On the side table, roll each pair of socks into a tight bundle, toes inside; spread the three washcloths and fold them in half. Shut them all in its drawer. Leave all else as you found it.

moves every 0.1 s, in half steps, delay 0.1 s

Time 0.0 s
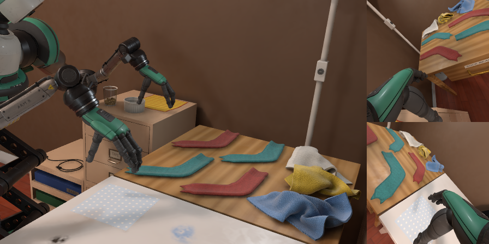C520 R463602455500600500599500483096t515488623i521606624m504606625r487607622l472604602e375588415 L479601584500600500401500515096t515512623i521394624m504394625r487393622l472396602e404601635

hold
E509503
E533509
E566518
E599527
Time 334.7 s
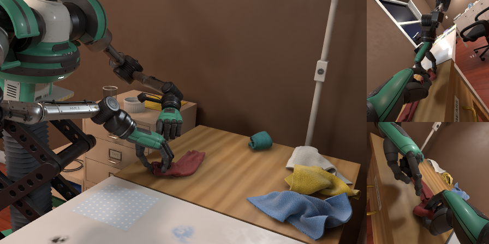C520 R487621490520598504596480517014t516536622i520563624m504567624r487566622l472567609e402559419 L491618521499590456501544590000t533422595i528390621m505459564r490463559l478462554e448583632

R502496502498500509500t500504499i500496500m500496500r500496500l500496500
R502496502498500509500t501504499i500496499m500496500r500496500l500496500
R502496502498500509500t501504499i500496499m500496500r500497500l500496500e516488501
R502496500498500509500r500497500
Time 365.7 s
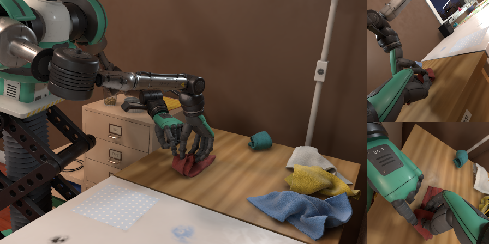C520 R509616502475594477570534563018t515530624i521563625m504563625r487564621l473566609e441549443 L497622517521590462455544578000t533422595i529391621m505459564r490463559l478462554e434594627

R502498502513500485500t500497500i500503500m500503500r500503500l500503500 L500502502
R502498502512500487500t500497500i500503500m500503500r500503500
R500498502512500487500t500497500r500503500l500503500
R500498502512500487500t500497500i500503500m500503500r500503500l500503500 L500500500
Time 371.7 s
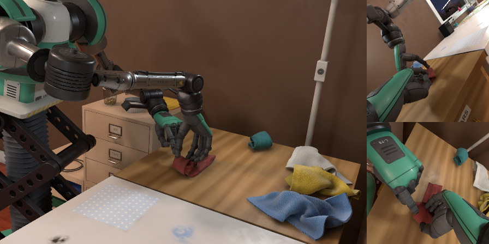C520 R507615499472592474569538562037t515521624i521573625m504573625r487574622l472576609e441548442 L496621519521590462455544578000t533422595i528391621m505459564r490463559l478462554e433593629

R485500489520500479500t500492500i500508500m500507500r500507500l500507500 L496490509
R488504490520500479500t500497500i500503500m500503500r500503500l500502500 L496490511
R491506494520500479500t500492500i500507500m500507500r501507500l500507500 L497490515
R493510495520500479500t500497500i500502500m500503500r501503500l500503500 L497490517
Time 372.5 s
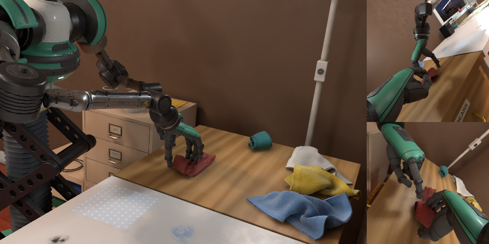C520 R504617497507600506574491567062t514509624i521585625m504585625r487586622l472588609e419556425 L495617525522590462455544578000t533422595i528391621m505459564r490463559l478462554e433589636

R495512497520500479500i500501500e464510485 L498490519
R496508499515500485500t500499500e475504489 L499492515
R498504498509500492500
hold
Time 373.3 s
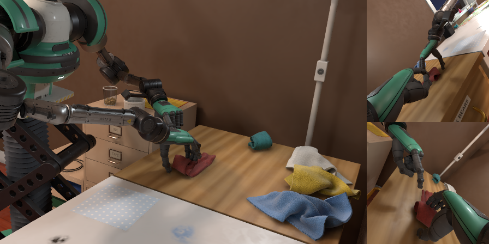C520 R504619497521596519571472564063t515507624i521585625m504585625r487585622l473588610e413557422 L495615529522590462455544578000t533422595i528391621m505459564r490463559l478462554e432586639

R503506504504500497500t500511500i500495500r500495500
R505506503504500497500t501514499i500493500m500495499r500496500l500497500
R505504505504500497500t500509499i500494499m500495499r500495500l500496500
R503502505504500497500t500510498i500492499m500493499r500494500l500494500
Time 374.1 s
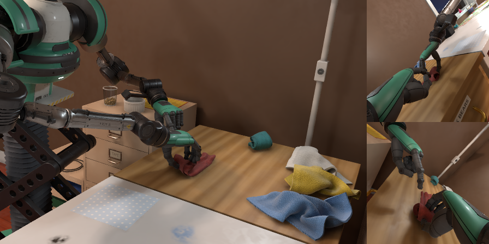C520 R506619498526594523570466563026t516531622i521570625m504573624r487572622l472574609e413559423 L495615529521590462455544578000t533422595i528391621m505459564r490463559l478462554e432587639

R503500504t500504499i500495499m500495500r500495500l500495500
R502500502t500503500
R503498504498500500500t500503500i500497500m500497500r500497500l500497500
R505496503498500502500t500504500i500497500m500497500r500497500l500497500
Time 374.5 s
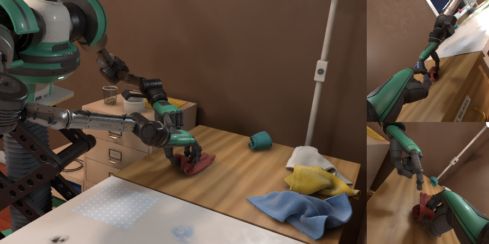C520 R506619499527593524569464563017t516534622i521565624m504568624r487566622l472568609e414559423 L495615529521590462455544578000t533422595i528391621m505459564r490463559l478462554e432587639

R505496503498500502500i500497500m500497500r500497500l500497500
R503496504496500503500t500505499i500496500m500497500r500497500l500497500
R503496504496500503500m500497500r500497500l500497500
R505496505495500505500t500505499i500496499m500497499r500497500l500497500
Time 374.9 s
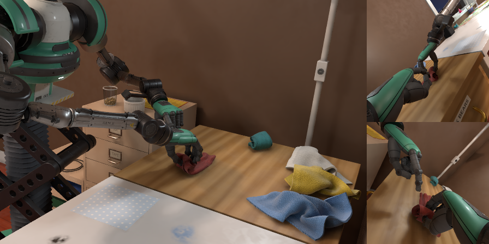C520 R507619499525594522570467563011t516538622i521562624m504565624r487563622l472565609e415559424 L495615529521590462455544578000t533422595i528391621m505459564r490463559l478462554e432587639

R505494505492500510500i499496499m500497499r500497500l500497500
R505494505490500510500t501505499i499496499m500497499
R505494505490500510500i500496499m500497500
Ri500496499r500499500l500499500
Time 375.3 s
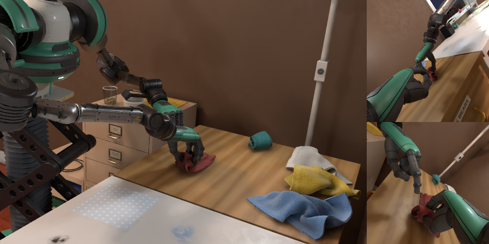C520 R508618500518597516572475565008t516539622i520561624m504562624r487560622l472561609e419558426 L495615529521590462455544578000t533422595i528391621m505459564r490463559l478462554e432587639

Rt501505498i500495499m500497500r500498500l500499500
Rt500506498l500498500
Ri500495499m500497499
Rr500499500
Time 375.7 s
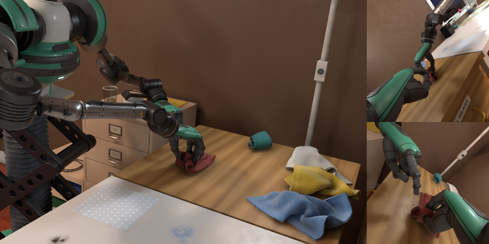C520 R508617500517598515572478565007t516539622i521560624m504561625r487558622l472560609e419558426 L495615529521590462455544578000t533422595i528391621m505459564r490463559l478462554e432587639

Rt501504499i500496499
R505498503491500508500
R508496509481498518500
R511494512476498523500t500504499i500497499r500499500l500499500
R511494512476498523500t500503500m500499500
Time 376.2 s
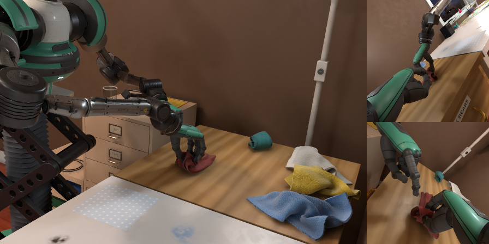C520 R509617501510599509573486567007t516538622i521559624m504560624r487557622l472559609e423557428 L495615529522590462455544578000t533422595i528391621m505459564r490463559l478462554e432587639

R511494512476498523500t500502500i500498500
R511494512474498524500
R511494512474498524500t500501500i500499500r500499500l500499500
R511494512476496523500t499500500
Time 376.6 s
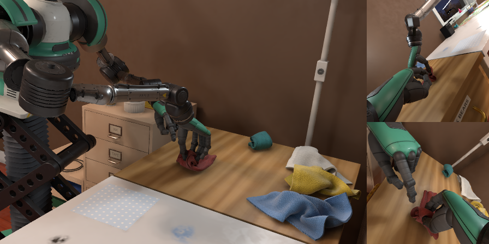C520 R510616503490599489572515568008t516537623i521559625m504560625r487556622l472558609e437552439 L495615529522590462455544578000t533422595i528391621m505459564r490463559l478462554e432587639

R510494510476496523500t500499500m500499500e551476557
R510496510474498524500r500499500
R513494512474498524500t500499500i499500500
R511496512476498523500
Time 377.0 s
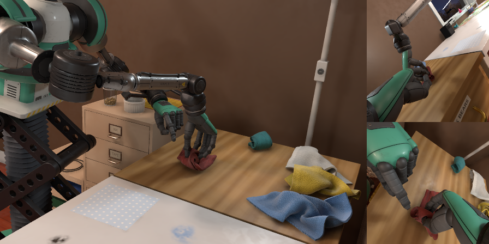C520 R512615505473592471565540565010t515535624i521559625m504560625r487555622l472557609e448548452 L495615529522590462455544578000t533422595i528391621m505459564r490463559l478462554e432587639

R511496512476498521500i500501500
R511496512476498521500
R511496512476498523500
R511496512476496523500
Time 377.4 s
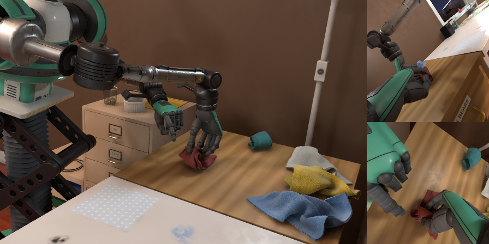C520 R513614507460581458556559558011t515534624i521560625m504560625r487555622l472557609e453547465 L495615529521590462455544578000t533422595i528391621m505459564r490463559l478462554e432587639

R506496507482498514500
hold
R502500498498500500500t500499500
hold
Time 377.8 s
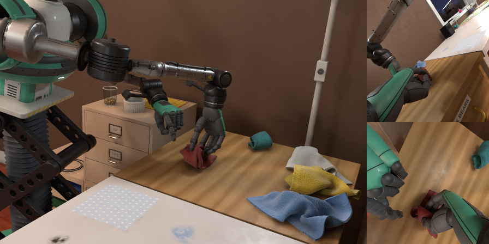C520 R514614508451570448548571551011t515534624i521560625m504560625r487555622l472557609e456546481 L495615529521590462455544578000t533422595i528391621m505459564r490463559l478462554e432587639

R500500500
hold
Rt500502500
Ri500499500
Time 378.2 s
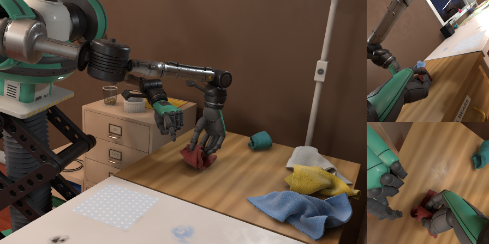C520 R514614508451570448548571551012t515534624i521560625m504560625r487555622l472557609e456546482 L495615529521590462455544578000t533422595i528391621m505459564r490463559l478462554e432587639

hold
R503500504t500501500r500502500l500502500
R505500505502500498500t500498500i500501500m500502500r500505500l500505500
R505500505i500502500r500507500l500507500
R507500503502500498500t500497500m500502500r500506500
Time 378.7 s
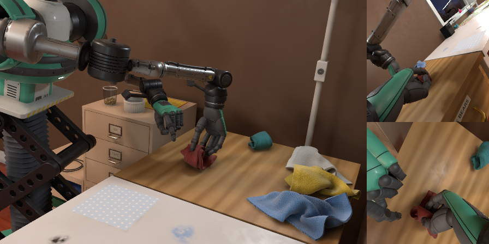C520 R515614509452571448548571552013t515533624i521561625m504561625r487558622l472561609e456546482 L495615529521590462455544578000t533422595i528391621m505459564r490463559l478462554e432587639

R507500505
R505502505504500497500t500498500i500502500m500502500r500502500l501502500
R505502505507500494500
R507500505511500492500r500502500l500502500
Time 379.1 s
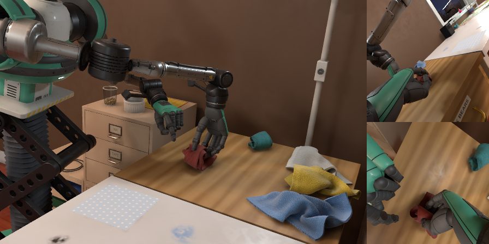C520 R517614510454574450550568554018t515530624i521563625m504563625r487563622l473565609e456547482 L495615529521590462455544578000t533422595i528391621m505459564r490463559l478462554e432587639

R507500505510500490500t500499500
R505502505510500490500t500498500i500502500m500502500r500502500l500502500
R505502505512500489500
R505500505514500489500t500498500m500502500r500502500l500502500
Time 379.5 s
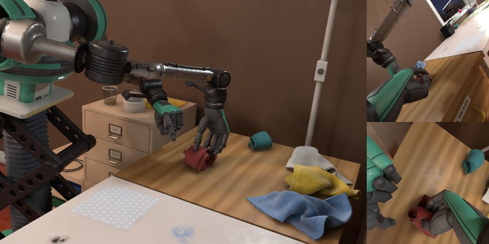C520 R519615511460581456555559559021t515529624i521565625m504565625r487565622l473567609e455547476 L495615529521590462455544578000t533422595i528391621m505459564r490463559l478462554e432587639

R505498505514500489500
R506498507516500487500t500498500i500502500m500502500r500502500l500502500e492498461
R506500507517500484500
R505500505517500484500t500498500i500502500m500502500r500502500l500502500
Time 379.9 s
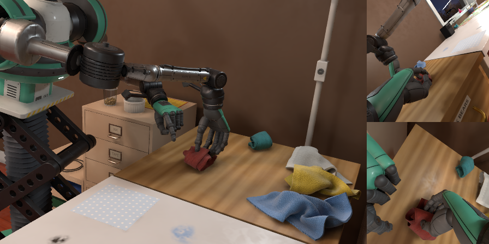C520 R520615513469589466561546565025t515527624i521567625m504567625r487567622l472569609e453547467 L495615529521590462455544578000t533422595i528391621m505459564r490463559l478462554e432586639

R503500505518500486500
R503498505518500486500t500497500i500503500m500503500r500503500l500503500
R503500504516500487500
R503500504516500487500t500496500i500504500m500503500r500503500l500504500
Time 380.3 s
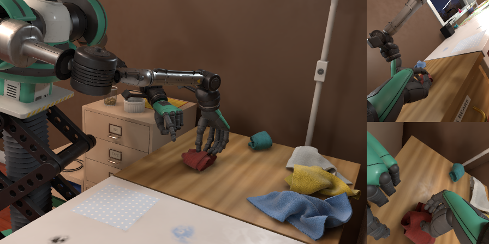C520 R522615514479595477565531569030t515524624i521570625m504570625r487570622l472572609e450550459 L495615529521590462455544578000t533422595i528391621m505459564r490463559l478462554e432586639

R503498505516500487500m500503500r500503500
R503498505516500487500t500496500i500503500m500503500r500503500l500503500
R503498505516500487500t500496500i500503500m500504500r500503500l500503500
R503496504514500487500
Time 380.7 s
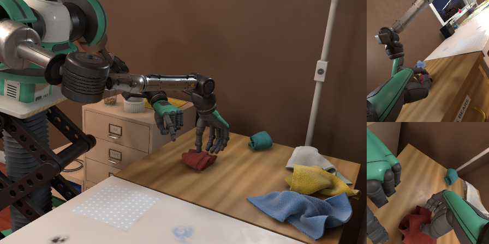C520 R523615515487598487567518572037t515521624i521573625m504573625r487574622l472575609e448552455 L495615529521590462455544578000t533422595i528391621m505459564r490463559l478462554e432586639

hold
hold
hold
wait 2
R500500498498500502500t500501500m500499500 L528510519500496500500
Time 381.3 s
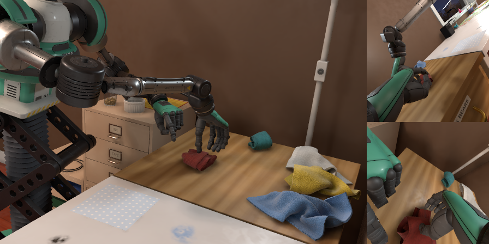C520 R523615516492599491568512572042t515518624i521575625m504575625r487575622l472577609e446553452 L495615529521590462455544578000t533422595i528391621m505459564r490463559l478462554e432586639

R502502498495500505500t501504500i500499500r500495500l500495500 L559522537500492500500
R502502500491500508500t501509499i500497500m500498500 L573526544500492500500
R502502500489500508500t500502500m500497500r500498500l500498500 L568526541500494500500
R502504498484500513500t500502500i500499500m500499500r500498500l500498500 L549530520
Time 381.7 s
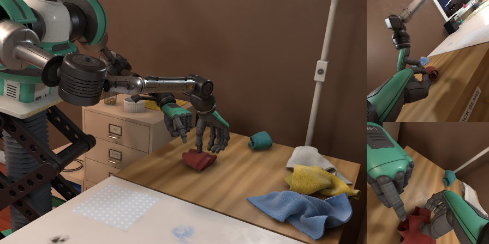C520 R523615516488598487567518572034t515524624i521573625m504574625r487571622l472573609e448552455 L507619536523590463452543576000t533422595i528391621m505459564r490463559l478462554e437582641

R501504496479500519500t500499501i500499501m500499501r500499500l500499500 L528534496
R501502496476500521500i499500500m500500501r500497500l500497500 L517536482
R501502496476500521500t500502500i500499500m500499500 L513534483
R499500494475500519500t500501499m500500499r500500499l501500500 L508520490
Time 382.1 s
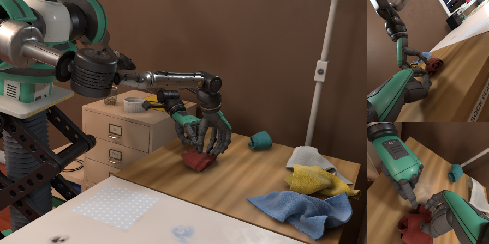C520 R523616514474593473563538568034t515523624i521572625m504573626r487569622l472571609e453549467 L513627535523590463451543575000t533422595i528391621m505459564r490463559l478462554e440585637

R498494490475500519500t500498500i500501500r500504500l500504500
R496490489477500519500t500491500i500507500m500506500r500511500l500510500 L500500498
R493490487481500516500t500495500i500503500m500502500r500505500l500505500
R488494482495500505500t500492500i500507500m500506500r500508500l500508500e500490488
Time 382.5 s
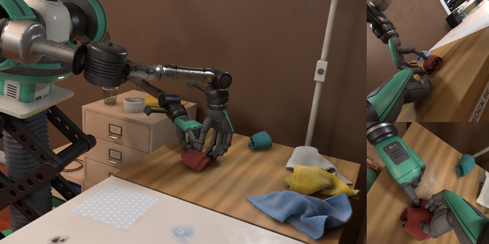C520 R522615512462583460557555561037t515522624i521573625m504574625r487573622l472575610e455547478 L514629534523590463451544575000t533422595i528391621m505459564r490463559l478462554e440585636

R481498477511500492500t500497500i500502500m500502500r500502500l500502500e486494413
R473498471519500484500t500493500i500507500m500507500r500507500l500506500
R472498473521500481500t500498500i500502500m500502500r500502500l500501499
R477502480523500481500t500493500i500506500m500507500r500506500l500506500
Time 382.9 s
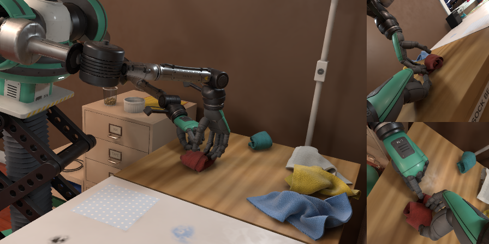C520 R518614507467587464560549564052t515513624i521581625m504581625r487581622l472583610e451547460 L514629534523590463451544575000t533422595i528391621m505459564r490463559l478462554e440585636

R483510485524500479500t500498500i500501500m500502500r500502500l500502500
R485512485524500479500t500493500i500506500m500507500r500507500l500507499
R485510485523500481500t500489500i500511500m500510500r500511500l500509497
R490506490516500488500t500489500i500511500m500510500r500511500l500509497
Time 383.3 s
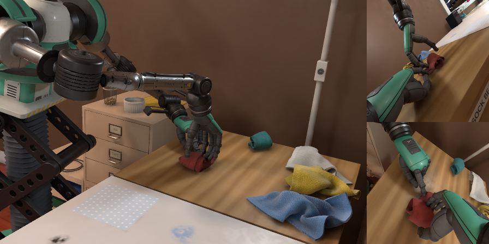C520 R515616504480595477565530570060t515509624i521584625m504585625r487585622l472587610e444550448 L514629534523590463451544575000t533422595i528391621m505459564r490463559l478462554e440585636

hold
Rm500503500l500502499
hold
hold
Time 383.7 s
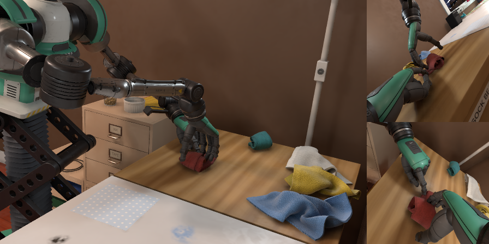C520 R514617503485598484567522571081t515499624i521595625m504595625r487596622l472596607e441552443 L514629534523590463451544575000t533422595i528391621m505459564r490463559l478462554e440585636

R498504498509500492500t500501500i500499500m500499500r500499500l500499501
R496510499517500484500t500502500i500498500m500498500r500498500
R493512497523500481500t500506501r500494500l501495502
R494510499522500479500t500503500i500498500m500498500r500499500l500499501
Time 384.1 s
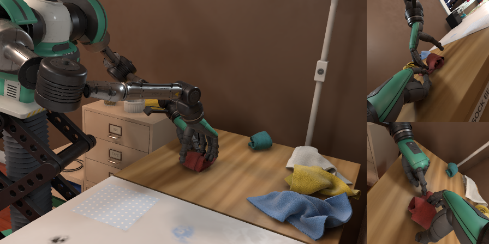C520 R514618503492599492568511573079t515500624i521594625m504594625r487594622l472594607e436555438 L514629534523590463451544575000t533422595i528391621m505459564r490463559l478462554e440585636

R496512499522500479500t500504500r500495500l500497501
R496512499521498481500t500508500i500496500m500498500r500496500e466516476
R498506500514500487500t500501500i500499500m500499500r500497500
R501502504507500494500t500504500i500497500m500497500r500496500l500497501
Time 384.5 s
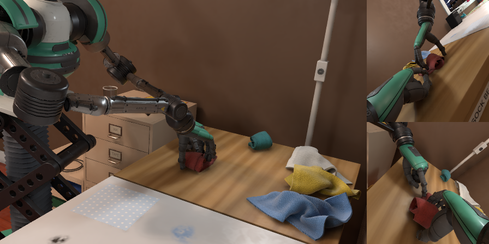C520 R514620503506600506568492573072t515505624i521591625m504592625r487589622l472591609e430558434 L514629534523590463451544575000t533422595i528391621m505459564r490463559l478462554e440585636

R503502505t500509500i500494500m500496500r500496500l500496500
R505502505502500500500l500497500
R506502507502500498500t501514499i500493500m500495500r500497500l500497500
R504502507504500497500t501513499i500492500m500494500r500496500l500496500
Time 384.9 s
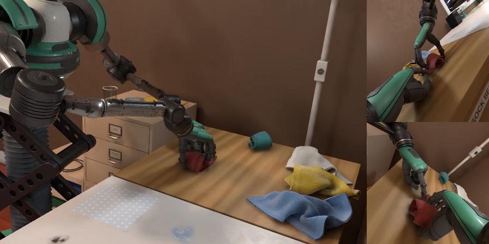C520 R515620504509599509568487573059t515513625i521585625m504588625r487585622l472586609e429559434 L514629534523590463451544575000t533422595i528391621m505459564r490463559l478462554e440585636

R503502505t501512499i500492500m500493500r500494500l500495500
R503500505502500498500t500510498i500492499m500492499r500493500l500494500
R503500505502500498500t500509498i500492499m500492499r500492500l500493500
R503500505502500498500t500507499i500493500m500493500r500493500l500493500
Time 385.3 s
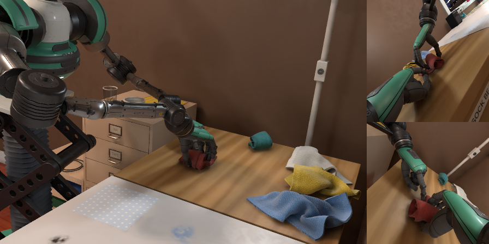C520 R515621506510599511567485572038t516525623i521577625m504580625r487579622l472581609e429559434 L514629534523590463451544575000t533422595i528391621m505459564r490463559l478462554e440585636

R503500505504500497500t500505500i500495500m500495500r500494500l500494500
R503498505t500504500i500495500m500495500r500495500l500495500 L498498502
R503498504500500500500m500496500r500495500l500495500 L493490508
R503498504t500503500i500496500m500496500r500496500l500496500 L488482513
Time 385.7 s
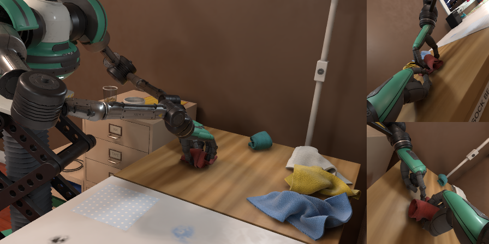C520 R516621507512599512567483572023t516532623i521569625m504572625r487570622l472572609e430560435 L514628535523590463451544575000t533422595i528391621m505459564r490463559l478462554e440585637

R503498505496500503500t500502500m500497500r500496500l500496500 L485478517
R503496505t500502500i500497500m500497500r500497500l500497500 L485476517
R503496505498500502500t500505499i500495499m500497500r500497500l500497500 L485476515
R503498505498500502500t500506499m500497500r500497500l500497500 L487476515
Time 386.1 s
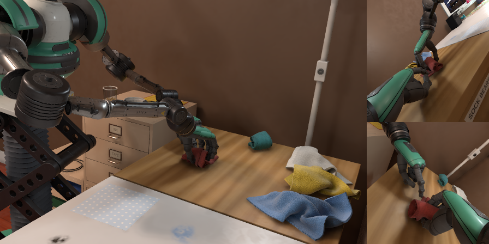C520 R517620508510599511567485572020t516533623i521567625m504568625r487565622l472567609e431560436 L511624538523590463451544575000t533422595i528391621m505459564r490463559l478462554e438581641

R503498505496500503500t500508498i500494499m500496500 L485478515
R501498506t500508498i500494499r500498500l500498500 L487480515
Rt500506499i500495499r500498500l500498500 L492486510
R500498500t500503499i500496499r500498500l500498500
